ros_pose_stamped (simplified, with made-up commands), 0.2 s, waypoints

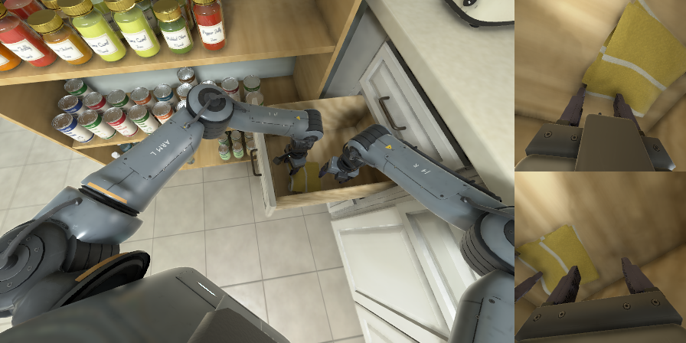R 567 -110 514, -1 0 -100, 24 -97 0, 75. L 538 58 475, -6 -2 -100, -65 -76 5, 54. Base. Head 31 69. Camera 208 29 1182, 31 19 -93, 52 -85 0
right_pose: {position: {x: 0.5672, y: -0.1097, z: 0.5145}, orientation: {x: -0.993, y: -0.121, z: 0.007, w: 0.001}}
right_gripper: {position: 0.0752}
left_pose: {position: {x: 0.5378, y: 0.0580, z: 0.4755}, orientation: {x: 0.938, y: -0.346, z: -0.025, w: 0.019}}
left_gripper: {position: 0.0540}
base: {forward: 0.0000, left: 0.0000, turn_left: 0.000}
head: {pan: 0.548, tilt: 1.201}

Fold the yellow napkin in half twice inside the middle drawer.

right_pose: {position: {x: 0.5672, y: -0.1094, z: 0.5145}, orientation: {x: -0.993, y: -0.121, z: 0.007, w: 0.001}}
left_pose: {position: {x: 0.5378, y: 0.0580, z: 0.4683}, orientation: {x: 0.934, y: -0.356, z: -0.024, w: 0.019}}
base: {forward: -0.0003, left: -0.0003, turn_left: 0.000}
head: {pan: 0.538, tilt: 1.198}
